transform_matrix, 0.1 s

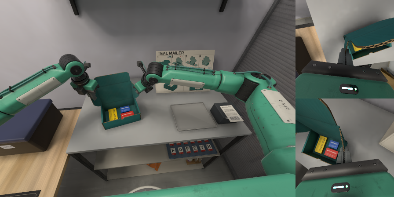R 642 -5 166, 41 36 -84, 66 -76 -1, 2. L 604 238 174, 12 -5 -99, -32 -95 1, 2. Base. Head -6 46. Camera 136 -7 625, 69 -7 -72, -10 -100 0
right matrix: 0.637 0.655 0.407 0.642 0.546 -0.756 0.363 -0.005 0.545 -0.009 -0.838 0.166; gripper: 0.002
left matrix: 0.940 -0.320 0.119 0.604 -0.317 -0.947 -0.047 0.238 0.128 0.006 -0.992 0.174; gripper: 0.002
base: 0.000 0.000 0.000
head: -0.100 0.799

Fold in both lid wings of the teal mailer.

right matrix: 0.726 0.513 0.458 0.636 0.426 -0.858 0.287 0.003 0.540 -0.013 -0.841 0.165; gripper: 0.000
left matrix: 0.980 -0.152 0.128 0.602 -0.150 -0.988 -0.026 0.230 0.130 0.007 -0.991 0.174; gripper: 0.000
head: -0.098 0.799
